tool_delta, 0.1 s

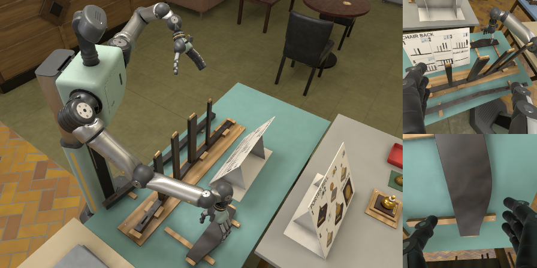R 88 1272 657, -13 98 -17, 81 0 -59, 105, tips 0 -62 145, 23 60 147, 0 61 147, -23 61 147. L -36 849 1275, 33 68 -66, -83 -13 -54, 126, tips 0 76 145, 23 -74 147, 0 -74 147, -23 -74 147. Base. Camera 1375, 2 71 70, 100 -3 0

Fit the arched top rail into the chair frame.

R500497498500500500501t500500500i500500500m500500500r500500500 L498501496500500500500 B507492508
